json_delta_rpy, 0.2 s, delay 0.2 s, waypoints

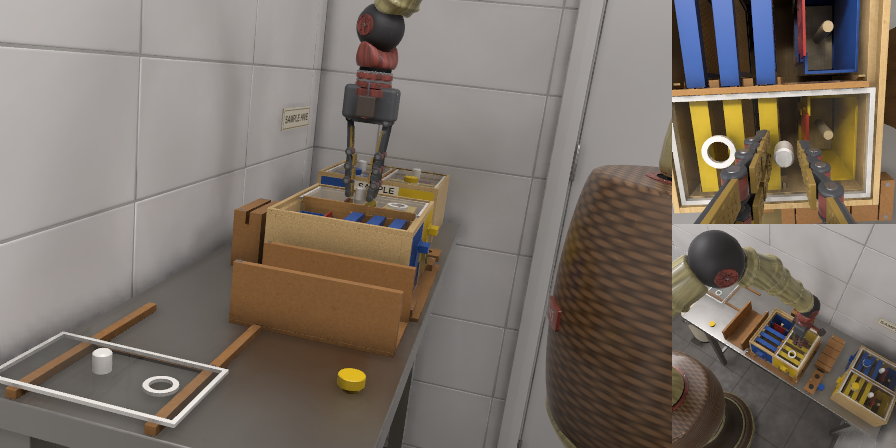R 496 -344 143, 0 0 -100, 99 -11 0, 28. Base. Camera 384 802 349, 13 -96 -24, -98 -15 11

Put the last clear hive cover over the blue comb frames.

{"arm": {"position": {"x": 6.8, "y": 21.3, "z": 50.0}, "rotation": {"roll": 0.0, "pitch": -0.1, "yaw": 0.0}}, "base": {"forward": 0.6, "left": -0.4, "turn_left": 0.0}}
